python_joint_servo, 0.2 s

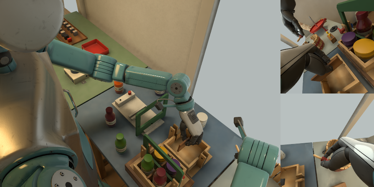R joints 45 45 -34 101 45 -79 68, 552 -263 203, 0 42 -91, 88 -43 -19, 4, tips 15 33 124, 16 58 125, 7 45 63. L joints 54 -2 -56 64 60 -66 -29, 476 -103 110, -9 -2 -100, -23 97 0, 1, tips 15 -38 124, 20 -54 125, 4 -55 125. Torso joints 358. Base. Camera 125 -383 831, 32 58 -75, 89 -47 1
right.servo_j([0.785, 0.780, -0.599, 1.757, 0.785, -1.376, 1.186])
right.gripper.move(0.004)
right.move_thumb(0.015, 0.033, 0.124)
right.move_index(0.016, 0.058, 0.125)
right.move_middle(0.007, 0.045, 0.063)
left.servo_j([0.947, -0.030, -0.973, 1.124, 1.048, -1.151, -0.504])
left.gripper.move(0.001)
left.move_thumb(0.015, -0.038, 0.124)
left.move_index(0.020, -0.054, 0.125)
left.move_middle(0.004, -0.055, 0.125)
torso.move(0.358)
base.move(0.000, 0.000, 0.000)

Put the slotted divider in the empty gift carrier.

right.servo_j([0.783, 0.779, -0.600, 1.756, 0.784, -1.374, 1.186])
right.gripper.move(0.000)
right.move_thumb(0.016, 0.043, 0.121)
right.move_index(0.018, 0.049, 0.122)
left.servo_j([0.964, -0.021, -1.017, 1.108, 1.081, -1.118, -0.505])
left.gripper.move(0.000)
left.move_thumb(0.017, -0.052, 0.119)
left.move_index(0.020, -0.046, 0.121)
left.move_middle(0.004, -0.050, 0.123)
